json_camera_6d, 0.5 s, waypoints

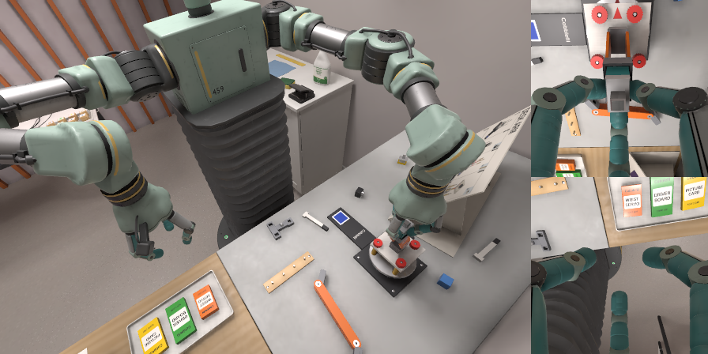R -194 126 491, 15 68 72, -98 3 18, 50, tips 0 -33 146, 29 16 147, -28 16 146. L 306 116 533, 16 67 72, 88 24 -42, 16, tips 0 15 145, 15 -10 145, -13 -8 144. Base. Camera 725, -14 -68 -72
{"right": {"position": [-0.194, 0.126, 0.491], "rotation": [-0.101, 0.735, -0.670, -0.984, 0.025, 0.176], "gripper": 0.050, "thumb": [0.000, -0.033, 0.146], "index": [0.029, 0.016, 0.147], "middle": [-0.028, 0.016, 0.146]}, "left": {"position": [0.306, 0.116, 0.533], "rotation": [0.456, -0.698, 0.551, 0.876, 0.242, -0.418], "gripper": 0.016, "thumb": [0.000, 0.015, 0.145], "index": [0.015, -0.010, 0.145], "middle": [-0.013, -0.008, 0.144]}, "base": [0.000, 0.000, 0.000]}

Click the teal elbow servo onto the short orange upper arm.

{"right": {"position": [-0.195, 0.125, 0.491], "rotation": [-0.099, 0.735, -0.670, -0.984, 0.028, 0.176], "gripper": 0.050, "thumb": [0.000, -0.032, 0.146], "index": [0.028, 0.017, 0.147], "middle": [-0.028, 0.016, 0.146]}, "left": {"position": [0.307, 0.116, 0.531], "rotation": [0.390, -0.716, 0.580, 0.906, 0.186, -0.380], "gripper": 0.024, "thumb": [0.000, -0.014, 0.125], "index": [-0.019, 0.012, 0.116], "middle": [0.020, 0.012, 0.115]}, "base": [0.000, 0.000, 0.000]}
